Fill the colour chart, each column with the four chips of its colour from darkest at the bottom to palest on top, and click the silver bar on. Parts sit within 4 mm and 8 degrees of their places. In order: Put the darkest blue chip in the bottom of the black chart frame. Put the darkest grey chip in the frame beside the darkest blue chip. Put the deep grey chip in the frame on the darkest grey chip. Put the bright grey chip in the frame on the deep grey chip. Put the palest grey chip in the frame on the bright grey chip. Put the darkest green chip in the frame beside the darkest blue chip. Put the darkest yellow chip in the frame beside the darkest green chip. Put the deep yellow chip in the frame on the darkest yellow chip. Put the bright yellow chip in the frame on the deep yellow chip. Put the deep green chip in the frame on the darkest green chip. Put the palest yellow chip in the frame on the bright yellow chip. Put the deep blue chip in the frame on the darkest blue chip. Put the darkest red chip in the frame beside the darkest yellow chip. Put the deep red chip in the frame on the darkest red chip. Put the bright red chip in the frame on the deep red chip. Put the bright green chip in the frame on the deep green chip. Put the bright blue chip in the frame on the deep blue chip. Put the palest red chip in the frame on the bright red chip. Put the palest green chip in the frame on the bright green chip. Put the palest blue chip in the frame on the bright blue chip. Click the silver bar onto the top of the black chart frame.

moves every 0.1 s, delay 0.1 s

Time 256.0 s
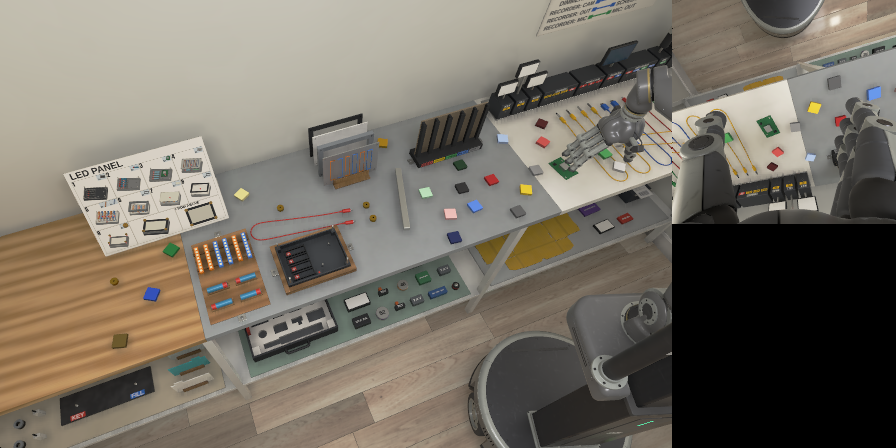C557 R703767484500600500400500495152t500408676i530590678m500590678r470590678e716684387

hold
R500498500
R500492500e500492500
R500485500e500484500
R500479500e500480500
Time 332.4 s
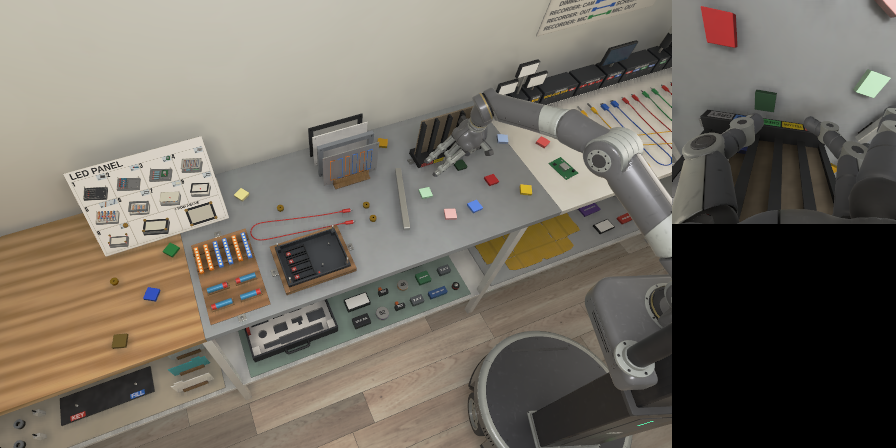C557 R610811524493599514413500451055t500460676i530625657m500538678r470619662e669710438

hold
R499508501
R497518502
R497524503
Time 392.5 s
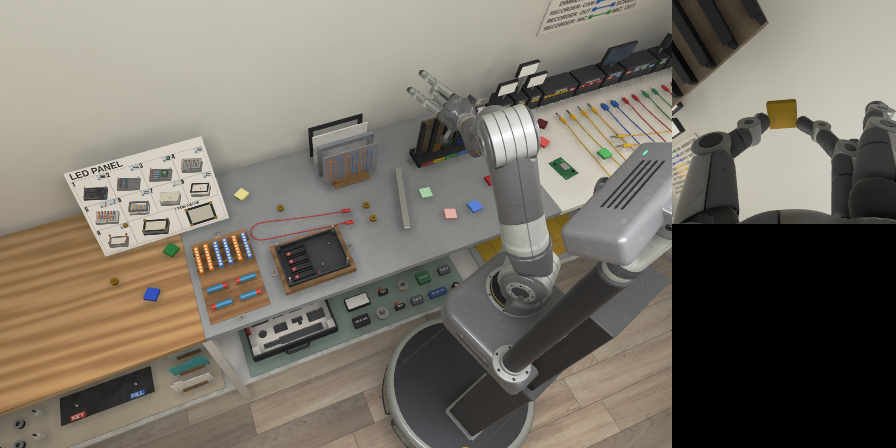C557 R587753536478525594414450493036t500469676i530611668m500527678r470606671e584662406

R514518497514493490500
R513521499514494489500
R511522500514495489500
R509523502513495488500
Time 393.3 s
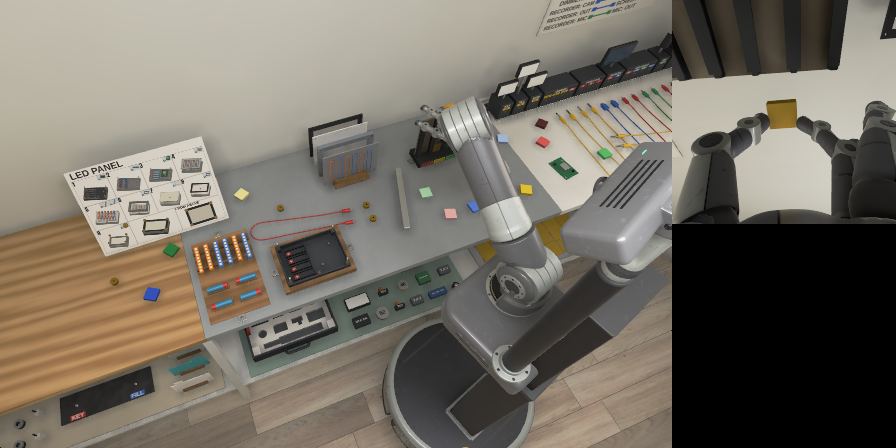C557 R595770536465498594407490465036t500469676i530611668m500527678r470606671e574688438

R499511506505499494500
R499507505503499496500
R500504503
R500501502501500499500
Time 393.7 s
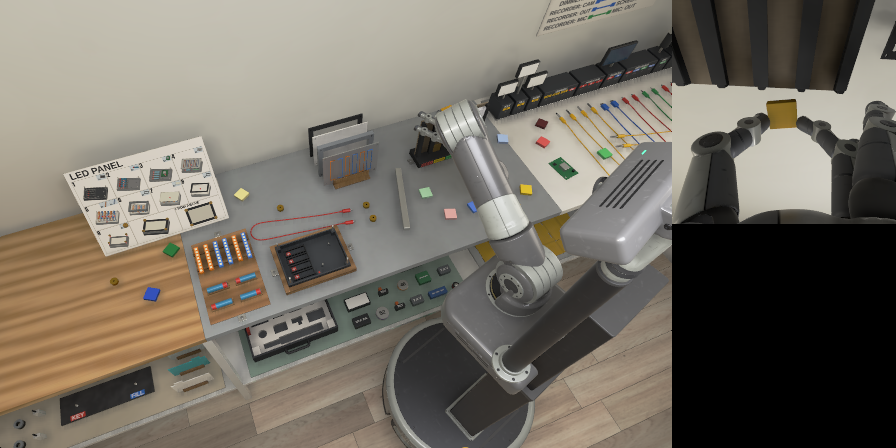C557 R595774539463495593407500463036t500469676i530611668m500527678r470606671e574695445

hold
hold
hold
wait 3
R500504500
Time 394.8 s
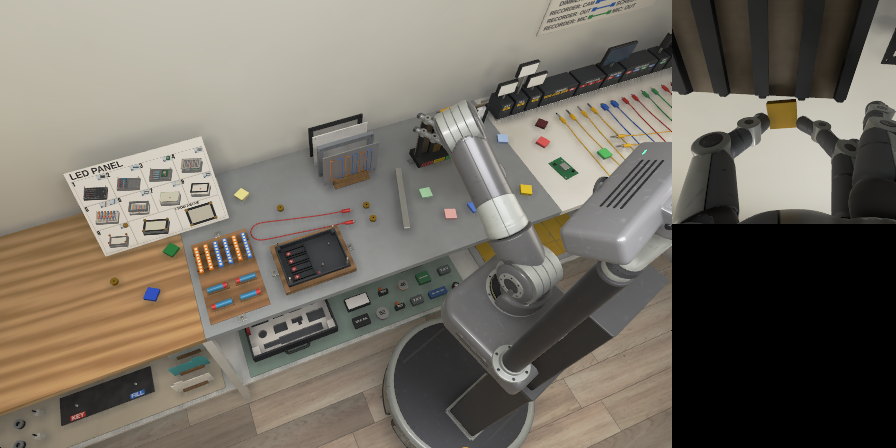C557 R595777539464495593407500464036t500469676i530611668m500527678r470606671e574698447

R499501499499500503500
R500501501497499507500
R502502502496499511500
R502501503497499508500
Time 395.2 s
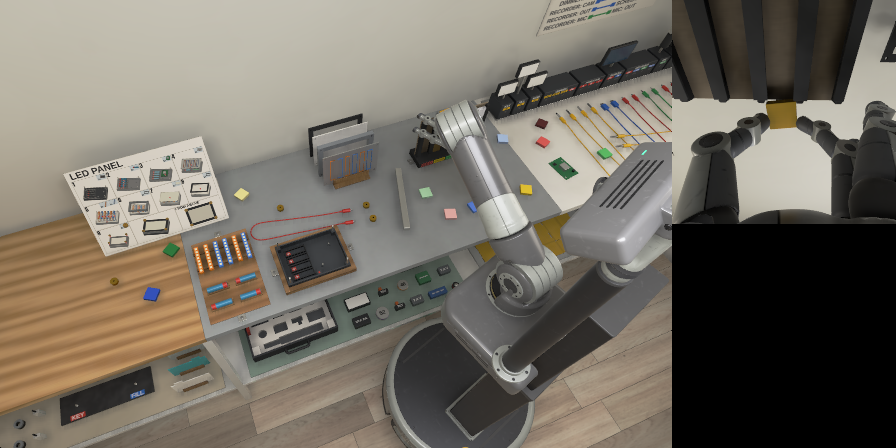C557 R595778539464495593407494464036t500468676i530611668m500527678r470606671e575698448

R500500503
R499502501499500500500
R499504500498500499500
hold
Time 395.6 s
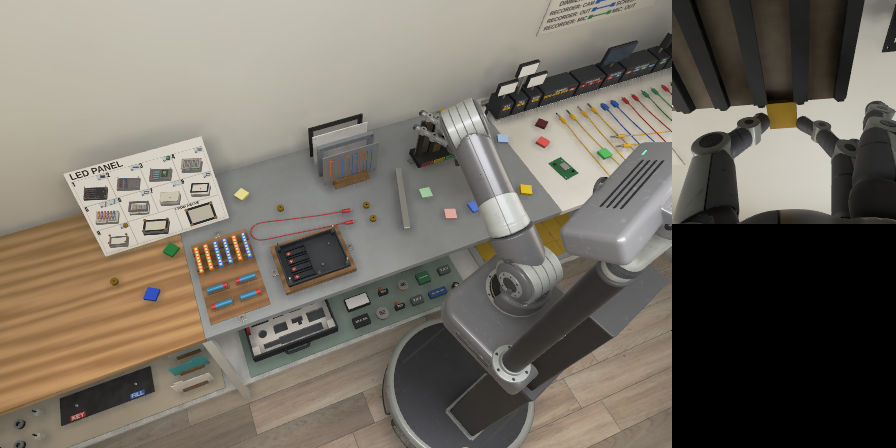C557 R595779540464495593408486463036t500468676i530611668m500527678r470606671e577698448

hold
R500500500
hold
hold
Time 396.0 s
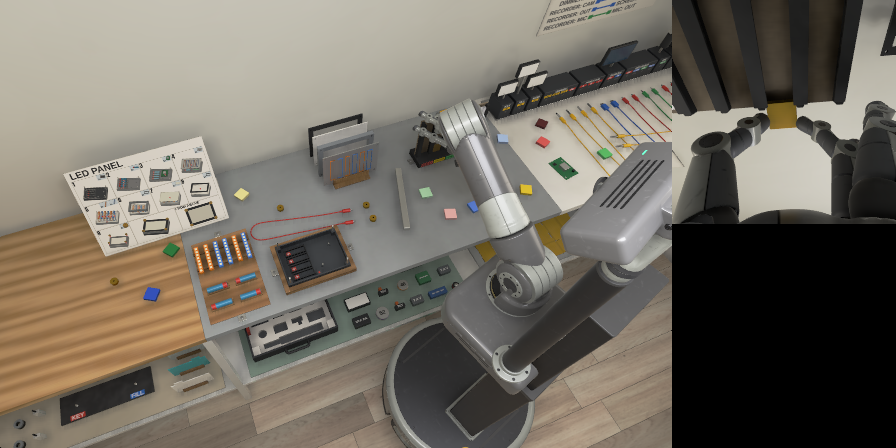C557 R595780540463497593408486463036t500468676i530611668m500527678r470606671e577698448

R500501500
R500503500t500504499m500495499
Rt500501500m500498500
R500501500t500499500m500501500
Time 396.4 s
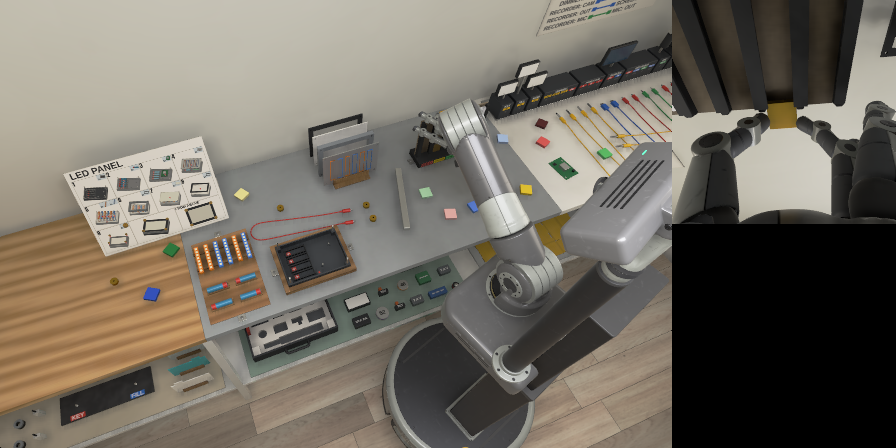C557 R595780541463497593408486463036t500468676i530611668m500527678r470606671e577698449

Rt500498500m500502500
R501500498t500496500m500503500
R504496491499499499500t500495500m500504500
R508491483497498497500t500493500i500507495m500509500r500509494e499488491
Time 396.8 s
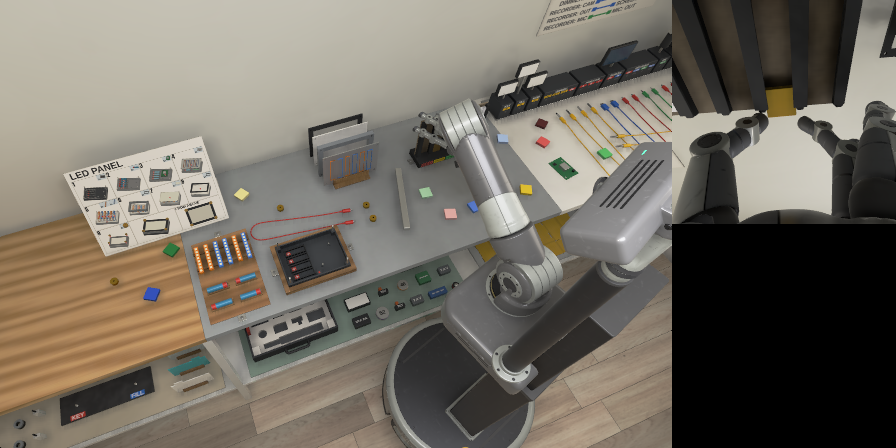C557 R595780540463497593408486463041t500466676i530611668m500530678r470606671e577698449

R512485475495496494500i500508494r500512491
R515482470493494491500i500508494r500511492
R519479467491492488500i500507494r500510492
R522478466490491487500i500505495r500508493
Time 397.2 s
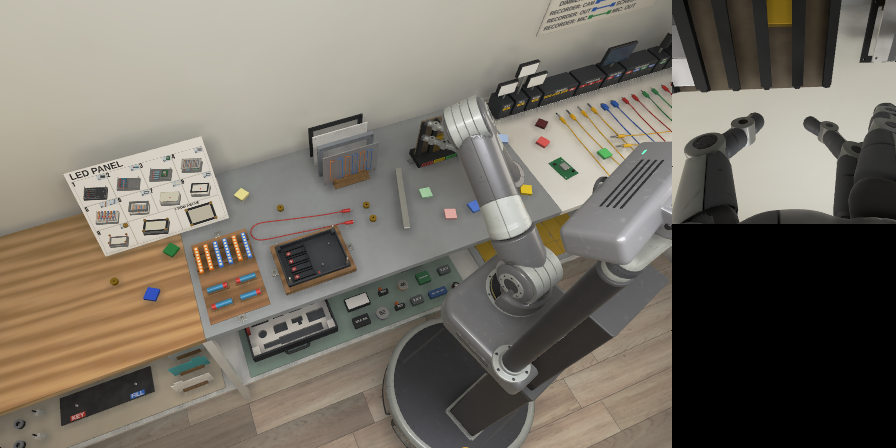C557 R601774528457510590410493458055t500460676i530619662m500538678r470617663e577690442

R525478468490491487500i500505496r500506495e496480476
R527479470490492487500i500505496e495486480
R529480472490491487500i500503497r500502498e497490486
R532481474489491487500i500504496
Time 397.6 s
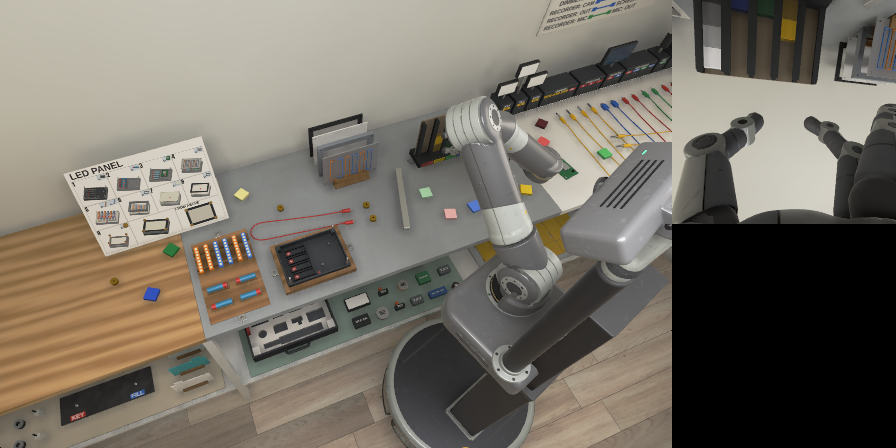C557 R612765514450532581415504447056t500460676i530622659m500538678r470625657e576681432

R536483478489491487500
R538485482490491487500
R541491486490492487500e512506516
R543496489490492487500e515510522
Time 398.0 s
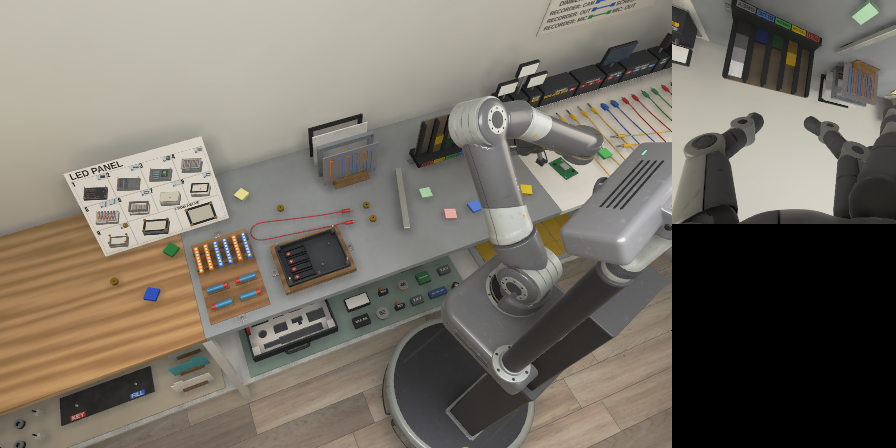C557 R628759504449553568425511435056t500460676i530625657m500538678r470625657e578679431

R543503492489491487500e519514526
R544509496489491487500
R541517499490492486500
R537524501490492486500
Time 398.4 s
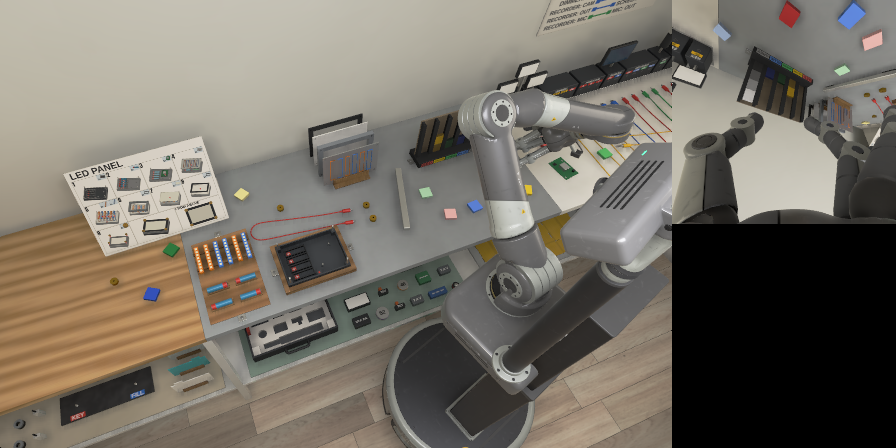C557 R647761501453572551437513424056t500460676i530625657m500538678r470625657e586684442

R532530502490492486500
R528534503490492486500
R523538504490492486500e499544528
R519540504490492486500e495548525
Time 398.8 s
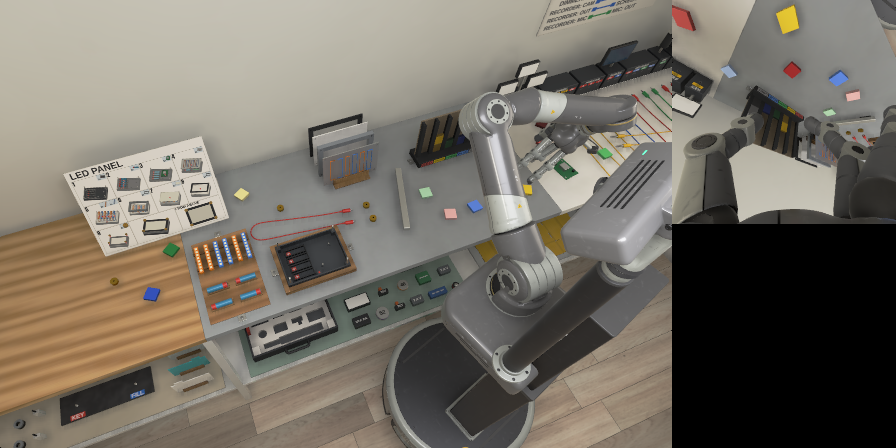C557 R661775501464587534450513414056t500460676i530625657m500538678r470625657e591697454

R515542504490492486500e491549520
R512543503490492486500e488550516
R508544503490492486500e484552512
R505545503490492487500e482552508
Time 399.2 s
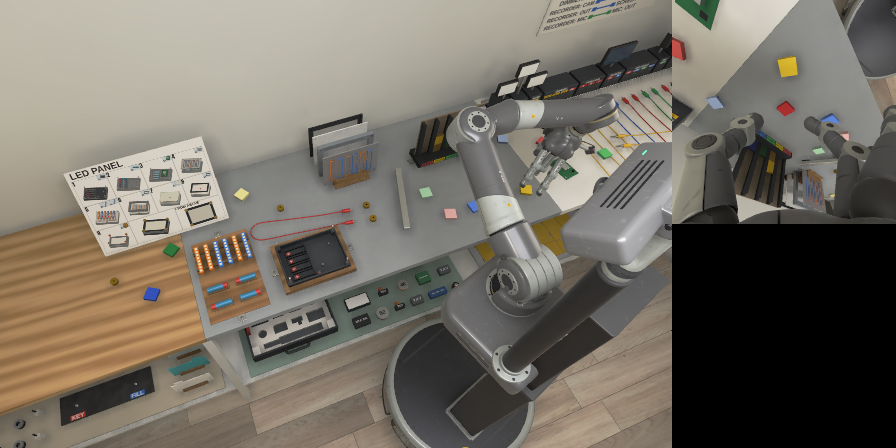C557 R668794502479597516464507407056t500460676i530625657m500538678r470625657e588718464

R503541502491493488500e482550504
R502536501493494489500
R501529501495495491500
R500522501496497494500
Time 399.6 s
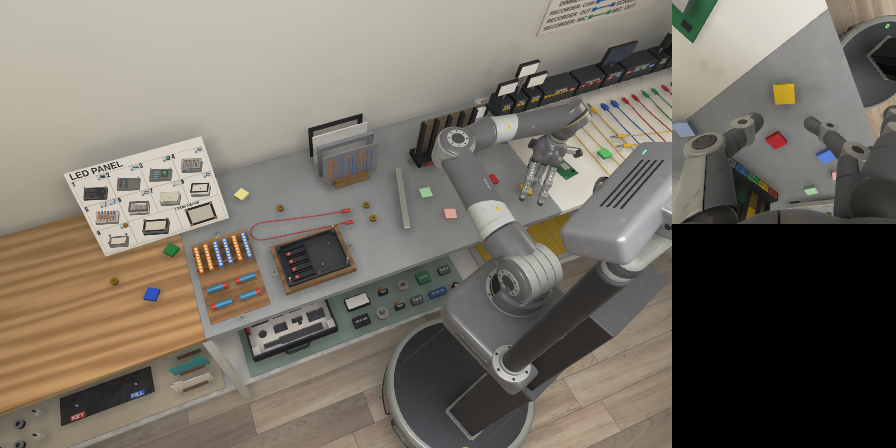C557 R670811502495600502475501403056t500460676i530625657m500538678r470625657e582739466

R500514500497498496500
R499508500
R499503500
hold
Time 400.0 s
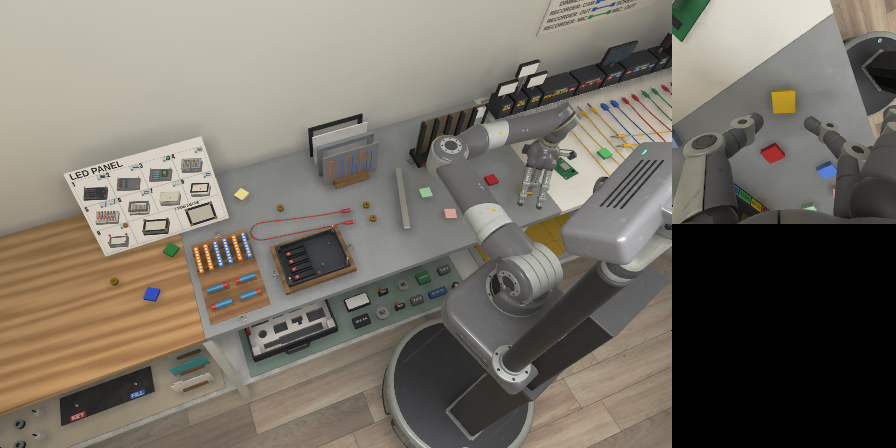C557 R670816502500600499477499403056t500460676i530625657m500538678r470625657e579746465

hold
hold
hold
R501506499500502500500
R501513499500504500500
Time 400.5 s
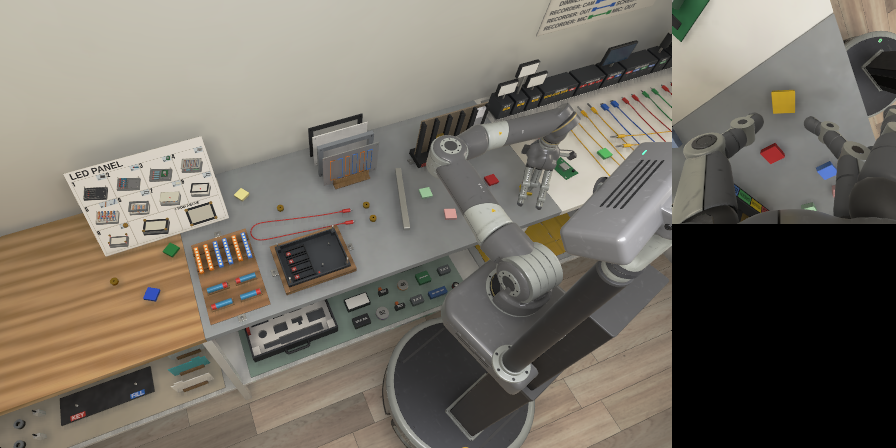C557 R670817502500600499477499403056t500460676i530625657m500538678r470625657e579746465

R501519499500505500500
R501521500501504500500t500505500m500496500
R500518500501502500500t500506500m500495500e501514500
R500513500m500495500e499513499
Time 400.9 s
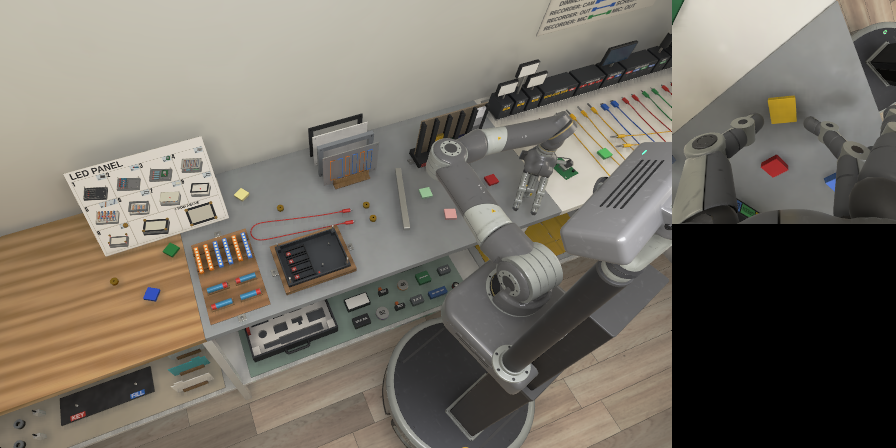C557 R670825502499600499471499404052t500461676i530625657m500537678r470625657e579750465

R500508500t500506500m500495500e498506499
R500505500t500506500m500495500
R500503499t500506500m500495500
Rt500506500m500495500
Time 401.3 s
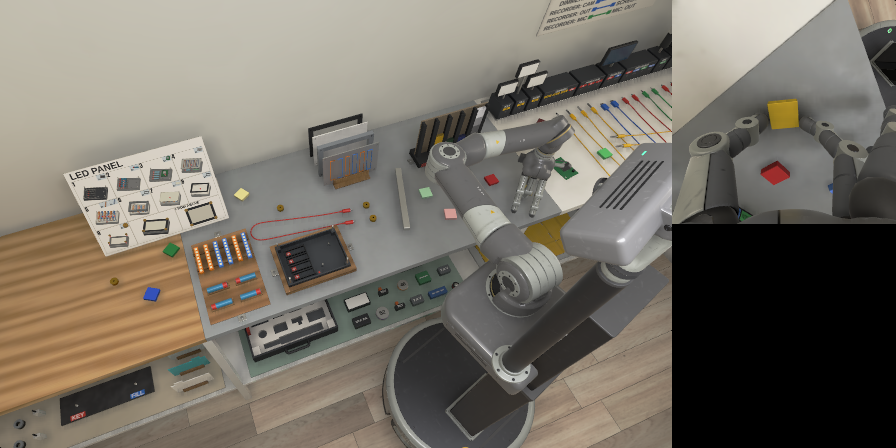C557 R670828502500600500471500404041t500466676i530625657m500531678r470625657e579753465

Rt500507499m500495500
R499503498t500502499m500499500
Rt500505498i500497503m500495498r500497502
Rt500506498i500493506m500492498r500493506
Ri500493506m500493498r500493506
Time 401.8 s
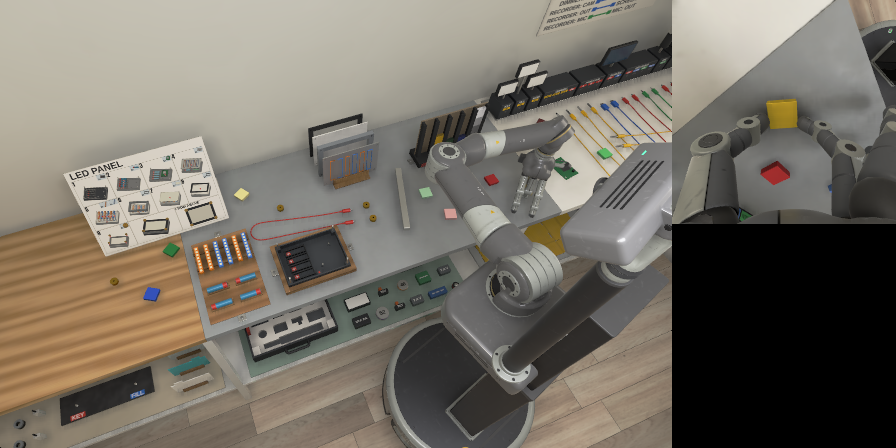C557 R670828502500600500471500404037t500468676i530624658m500528678r470623658e579753465

Ri500492506r500492506
R500502499i500492506r500492506
R500497499i500492506r500492506
R500490498500501502500i500492505r500492505
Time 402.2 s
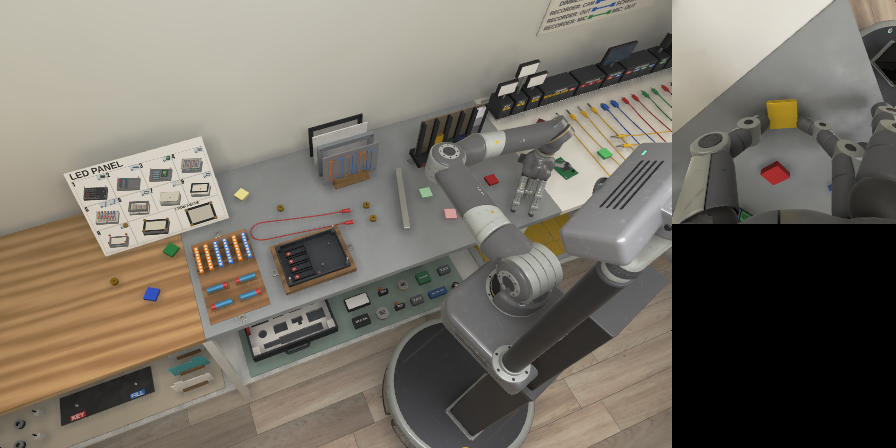C557 R670828502500600500471500404036t500469676i530614665m500528678r470614665e579753465

R499478499503502504500i500492505r500492505
R499469499505503506500i500493504r500492505
R498462498507505508500i500493504m500493498r500493504e510463502
R497457498510506510500e512456500
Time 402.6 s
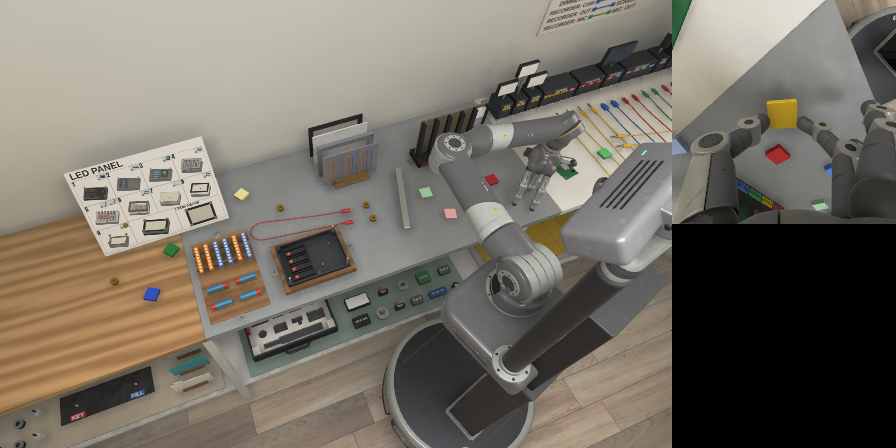C557 R670817502493600506467503406036t500469676i530605671m500528678r470604672e581744466

R494453498511506512500e514449497
R491452497511507513500e513447493
R488452497511507513500e510447488
R485453497512507513500e508448484
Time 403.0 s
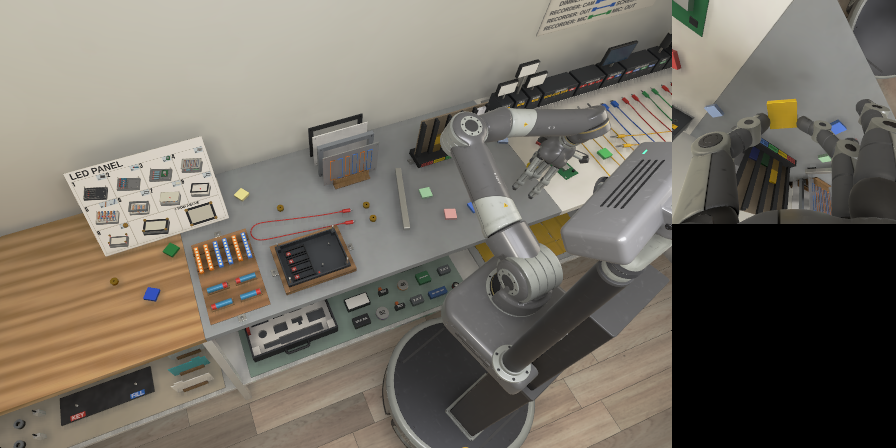C557 R666797501478594524456512411036t500469676i530601673m500528678r470601673e585723464

R482454497512507513500e505450480
R479455497512506513500e504453477
R475458498512506513500
R471461498511507513500
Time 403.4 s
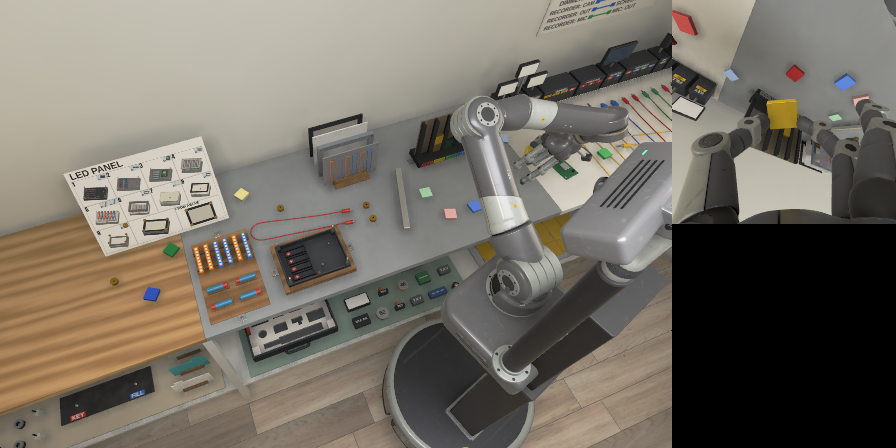C557 R657776501464583544444518419036t500469676i530601673m500528678r470601673e587702456

R467464499511507513500
R464467501512506513500
R460474503512506513500e484475467
R457479506512506513500e480482468
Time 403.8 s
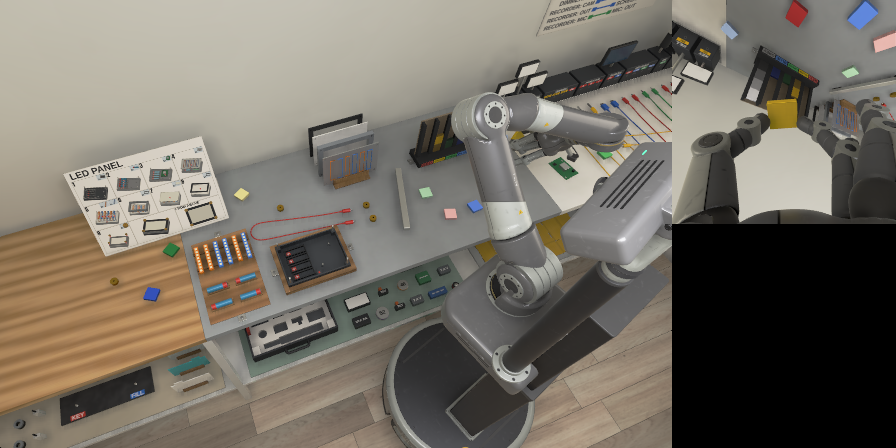C557 R642760501456565561432520430036t500469676i530601673m500528678r470601673e582685441

R454487511512506513500
R454495515512506513500
R456503520512507513500
R459510525512507512500e491500492
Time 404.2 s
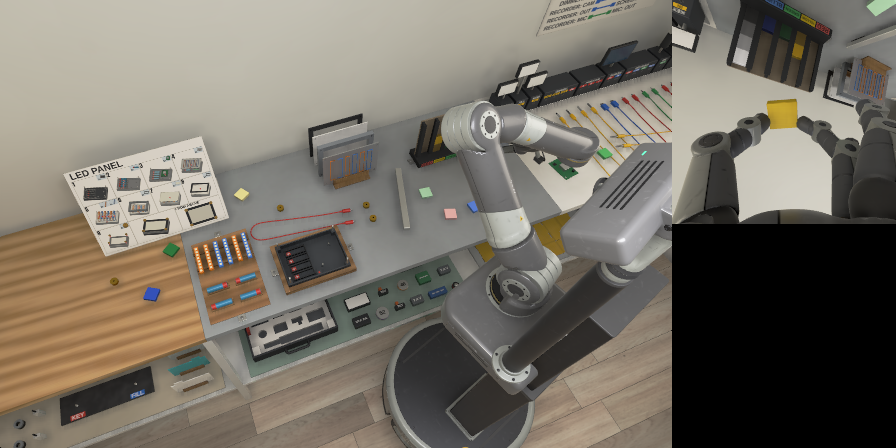C557 R622755507452544576421517441036t500469676i530601673m500528678r470601673e573679427

R463516529512507512500e497505505
R467521532512507512500e503509515
R472523534512507512500e506515524
R475524534512507512500e505522530
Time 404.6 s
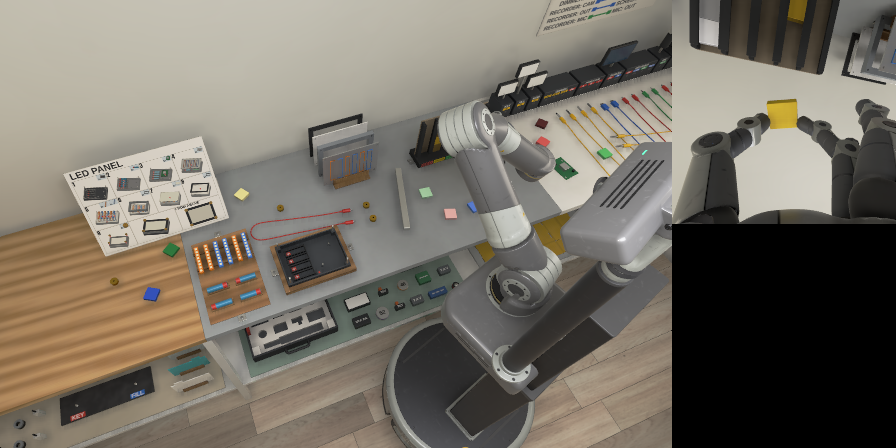C557 R606762520455521587413511452036t500469676i530601673m500528678r470601673e571680428

R479525533511506511500e504527532
R484523530509505509500
R489519525507504507500
R492514519505503505500
